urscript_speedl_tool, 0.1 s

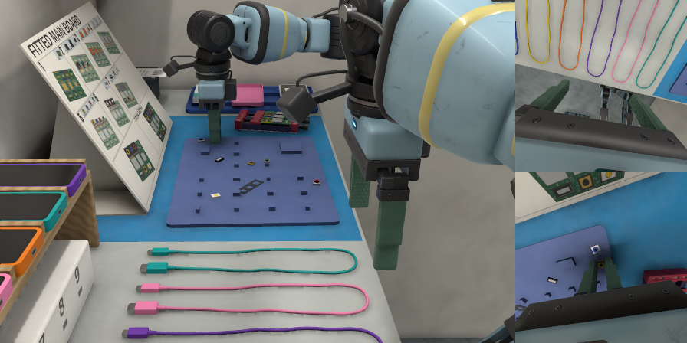R -85 407 1076, 1 100 1, 1 -1 100, 15. L 114 284 501, 0 100 0, -4 0 100, 110. Base. Camera 426, 0 41 91, 100 0 0

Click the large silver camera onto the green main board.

speedl(in_tool([0.000, 0.000, -0.020, 0.00, 0.00, 0.00]), a=5) # right
rq_move(226) # right
speedl(in_tool([0.000, 0.000, 0.000, 0.00, 0.00, 0.00]), a=5) # left
rq_move(0) # left
set_base([0.000, 0.000, 0.00])
